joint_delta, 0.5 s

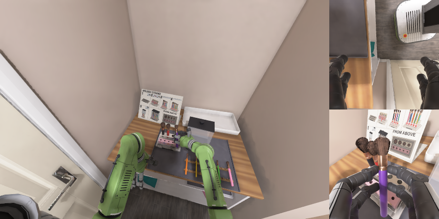R joints -3 -31 66 67 52 -55 74, 613 -54 985, 75 49 -44, 47 -87 -17, 11, tips 19 -15 146, 18 12 146, -18 12 146, -18 -16 146. L joints -11 -56 95 78 118 153 116, 365 131 987, 3 -5 -100, -98 20 -4, 126, tips 18 74 147, 18 -74 147, -18 -74 147, -18 74 147. Torso joints 747. Base. Camera 117 5 1606, 78 5 -62, 6 -100 0

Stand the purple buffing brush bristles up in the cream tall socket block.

R531664292482836562087489t500513495i500480491m500482491r500518493 L500500500500500500500500 B500500500
